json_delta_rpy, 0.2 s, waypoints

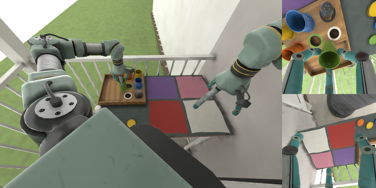R 453 -12 341, 0 0 -100, 0 100 0, 142, tips 0 -82 147, 71 41 147, -71 41 147. L 384 496 161, -2 -1 -100, -62 -78 2, 49, tips 0 34 146, 28 -16 146, -28 -15 146. Base. Head 41 53. Camera 79 51 701, 45 40 -80, 66 -75 0

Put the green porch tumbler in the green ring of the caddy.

{"right": {"position": {"x": -0.2, "y": -0.5, "z": -0.4}, "rotation": {"roll": 0.1, "pitch": 0.0, "yaw": 0.0}}, "left": {"position": {"x": 61.1, "y": 13.7, "z": -15.0}, "rotation": {"roll": 0.4, "pitch": 0.3, "yaw": 2.7}, "grip": 0.25, "thumb": {"thumb_x": 0.0, "thumb_y": -11.8, "thumb_z": -3.6}, "index": {"index_x": -15.8, "index_y": 8.7, "index_z": -6.1}, "middle": {"middle_x": 16.6, "middle_y": 8.6, "middle_z": -6.3}}, "base": {"forward": 0.3, "left": 0.0, "turn_left": 0.0}, "head": {"pan": -0.1, "tilt": -0.1}}
